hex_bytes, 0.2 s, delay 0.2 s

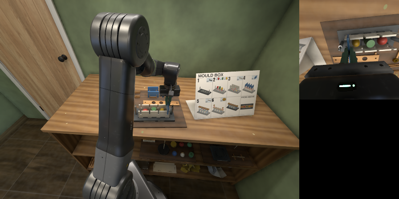R 112 513 537, 1 100 0, -100 1 -1, 5. Base. Head -34 42. Camera 1489, 0 67 74, 100 0 0

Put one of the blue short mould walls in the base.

7F580587C800800800FFA800800800800800
